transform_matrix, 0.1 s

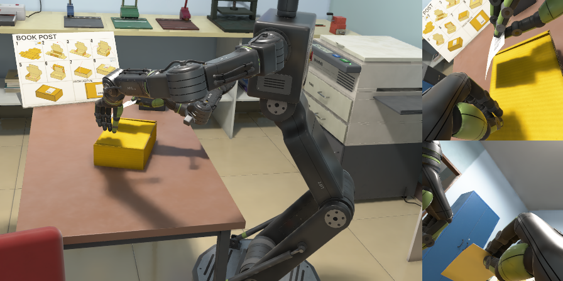R 471 140 178, 92 18 -34, 34 6 94, 0, tips 15 42 123, 20 51 126, 4 52 124, -12 47 120, -28 49 109. L 495 263 119, 4 -4 -100, -59 81 -6, 0, tips 15 -39 125, 21 -51 126, 4 -51 125, -12 -51 122, -28 -53 110. Base. Camera -146 1644 762, 21 -89 -40, -96 -26 8
right matrix: -0.189 0.337 0.922 0.471 0.982 0.065 0.178 0.140 0.000 0.939 -0.343 0.178; gripper: 0.000; thumb: 0.015 0.042 0.123; index: 0.020 0.051 0.126; middle: 0.004 0.052 0.124; ring: -0.012 0.047 0.120; little: -0.028 0.049 0.109
left matrix: -0.809 -0.587 0.038 0.495 -0.588 0.808 -0.042 0.263 -0.006 -0.056 -0.998 0.119; gripper: 0.000; thumb: 0.015 -0.039 0.125; index: 0.021 -0.051 0.126; middle: 0.004 -0.051 0.125; ring: -0.012 -0.051 0.122; little: -0.028 -0.053 0.110
base: 0.000 0.000 0.000

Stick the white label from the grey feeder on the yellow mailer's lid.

right matrix: -0.183 0.331 0.926 0.468 0.983 0.065 0.171 0.161 -0.004 0.941 -0.337 0.177; thumb: 0.017 0.057 0.117; index: 0.020 0.038 0.120; middle: 0.004 0.046 0.121; ring: -0.012 0.046 0.120
left matrix: -0.809 -0.587 0.037 0.495 -0.588 0.808 -0.042 0.263 -0.005 -0.056 -0.998 0.119; thumb: 0.015 -0.044 0.123; index: 0.021 -0.048 0.124; middle: 0.004 -0.049 0.125
